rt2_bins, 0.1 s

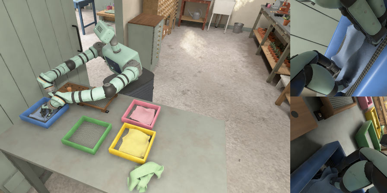R 666 40 40, 33 2 -94, -43 89 -13, 0, tips 11 34 103, 17 45 104, 4 47 105. L 753 84 39, 34 2 -94, -43 89 -14, 0, tips 13 -34 103, 17 -46 105, 4 -46 104. Base. Camera 852 1052 858, -56 -54 -63, -72 69 4

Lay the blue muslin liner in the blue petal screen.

0 128 128 128 133 129 128 255 128 122 130 128 133 130 128 132 130 128 128 128 132 131 128 255 128 134 130 128 122 130 128 124 129 128 128 128
